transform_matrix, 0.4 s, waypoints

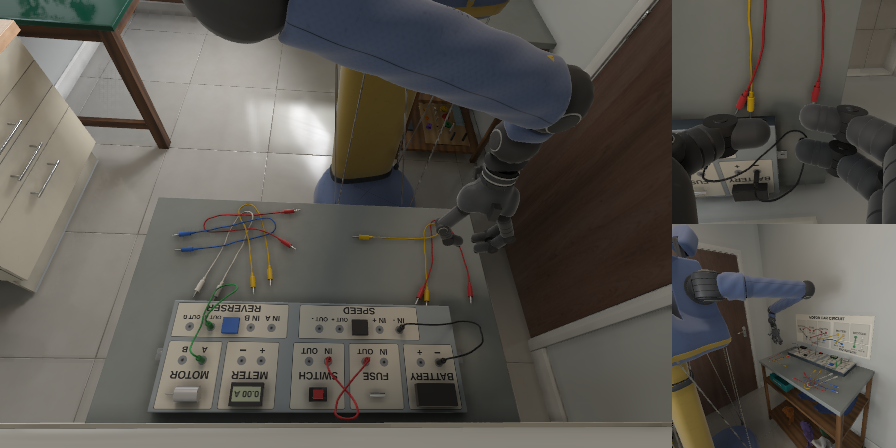R 696 -80 156, 24 -1 -97, 28 96 6, 21, tips 0 -22 159, 15 21 161, -15 20 160. Base. Camera 961 -482 793, -49 17 -86, 21 97 8
matrix: -0.930 0.283 0.236 0.696 0.289 0.957 -0.006 -0.080 -0.228 0.062 -0.972 0.156; gripper: 0.021; thumb: 0.000 -0.022 0.159; index: 0.015 0.021 0.161; middle: -0.015 0.020 0.160
base: 0.000 0.000 0.000

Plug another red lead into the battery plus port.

matrix: -0.688 0.660 0.302 0.732 0.655 0.744 -0.134 -0.032 -0.313 0.106 -0.944 0.126
